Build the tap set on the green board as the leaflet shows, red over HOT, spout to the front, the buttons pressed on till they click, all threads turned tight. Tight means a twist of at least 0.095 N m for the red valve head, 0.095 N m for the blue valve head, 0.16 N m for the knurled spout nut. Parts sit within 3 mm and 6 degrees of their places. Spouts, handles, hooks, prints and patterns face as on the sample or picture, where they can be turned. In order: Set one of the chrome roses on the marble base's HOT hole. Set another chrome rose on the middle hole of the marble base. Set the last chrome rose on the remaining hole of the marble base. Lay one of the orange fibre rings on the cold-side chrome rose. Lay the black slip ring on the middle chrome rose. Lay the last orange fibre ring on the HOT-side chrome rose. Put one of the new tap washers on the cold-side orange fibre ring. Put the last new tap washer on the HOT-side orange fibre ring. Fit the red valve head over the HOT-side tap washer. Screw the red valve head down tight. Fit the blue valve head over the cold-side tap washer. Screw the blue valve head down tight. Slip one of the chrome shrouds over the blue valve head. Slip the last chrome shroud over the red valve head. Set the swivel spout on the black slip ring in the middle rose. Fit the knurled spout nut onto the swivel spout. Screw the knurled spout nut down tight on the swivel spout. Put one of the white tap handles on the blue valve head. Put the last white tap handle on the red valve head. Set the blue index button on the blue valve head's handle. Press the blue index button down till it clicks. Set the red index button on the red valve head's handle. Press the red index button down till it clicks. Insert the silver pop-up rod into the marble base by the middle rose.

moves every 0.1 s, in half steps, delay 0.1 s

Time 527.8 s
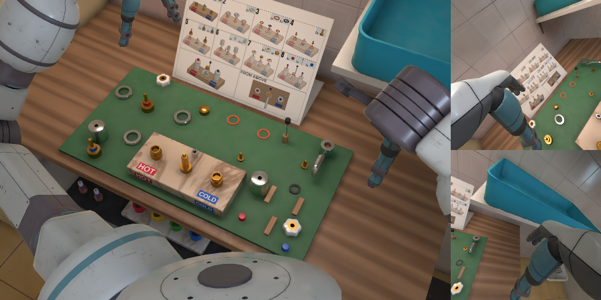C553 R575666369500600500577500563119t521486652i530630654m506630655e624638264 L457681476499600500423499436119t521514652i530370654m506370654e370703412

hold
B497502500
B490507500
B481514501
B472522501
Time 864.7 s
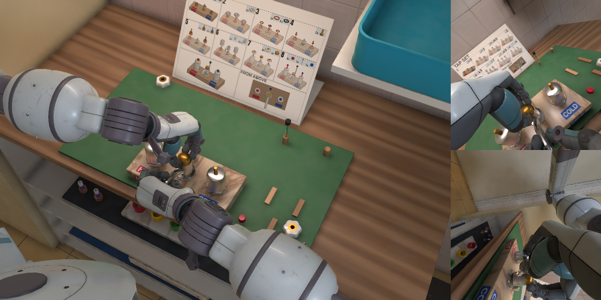C553 R466733400508565576406481527007t521543653i528572654m507568651e575707283 L475734420500600501434501425020t520464653i533424654m509424653e345687431

L501500502500512500500
L501500502500526500500
L501500502499532498500
L503500500499534498500
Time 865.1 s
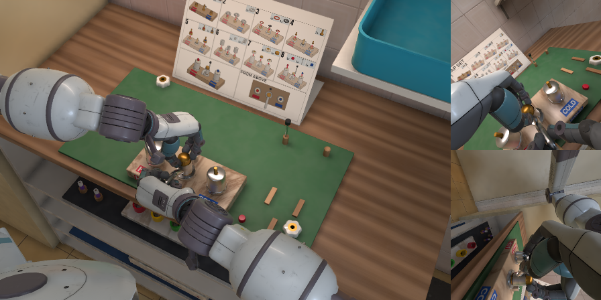C553 R465733401508565576406481527007t521543653i528572654m507568651e575707284 L475734420500600501424501435019t523464653i533424654m508425653e341688429

L503500500500534500500
L504498499500534500500
L504498499499536498500
L503498497499536498500t496467488i498517494
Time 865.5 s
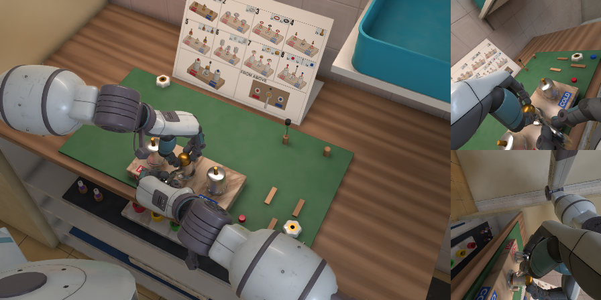C553 R465733401508565576406480527007t521543653i528573654m507568651e575707284 L475734420500600502411501455019t528464653i533423654m508427653e337688426

L503498497499528498500
L505498496499518498500
R502498499 L505498496499514498500t491467488m501510495
R502500499 L502500499500500500500
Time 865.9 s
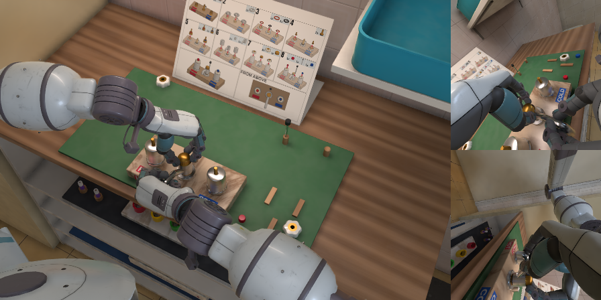C553 R465733401508565576406480527007t521543653i528573655m507569651e575707284 L475734420501600501406501467017t529463653i534423654m508429652e335688425

hold
Lt490468488
Rm500493497 Lt489468487m500509496
hold
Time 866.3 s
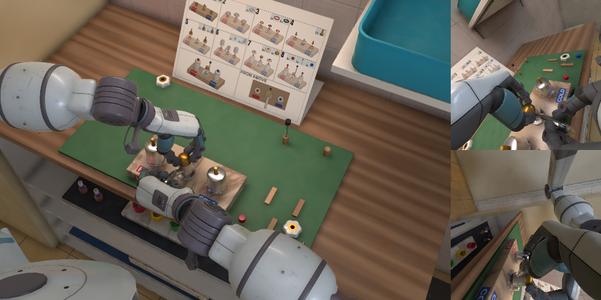C553 R465733401508565576406480527007t521543653i528573655m506569651e575707284 L475734420500600502407501464018t528464653i534423654m508428652e335688425

Le501510502
R503498495500494500500 L503500500500500500500
R509496489498484501500 L503500500500494500500t488468487
R512496487498476501500 L503500500500492500500
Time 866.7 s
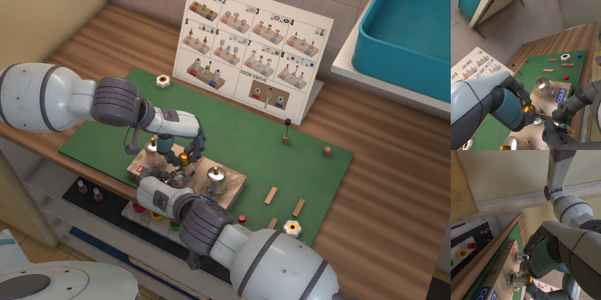C553 R466733400504565576404481522007t521543653i528574655m506568652e576703283 L475734420500600502408501462018t527464653i534423654m509428653e336689426

R517498486498474501500t501518494
R517496489498480501500 L501500502t488467487i497517494m500509496
Rt501516495i501482493
hold
